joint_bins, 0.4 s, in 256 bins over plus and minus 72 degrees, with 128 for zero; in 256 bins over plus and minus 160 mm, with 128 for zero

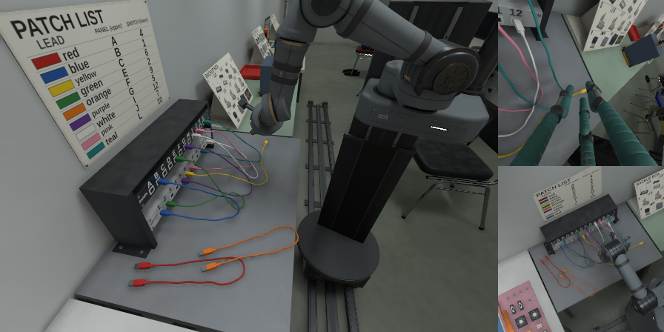R joints -13 79 57 114 96 -56 91, 177 -417 140, -58 -50 -64, -46 -45 76, 30. Torso joints 830. Base. Camera 843 -49 576, -66 -41 -63, -52 86 -1

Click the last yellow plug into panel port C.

144 122 139 114 150 121 128 61 128 128 128 128
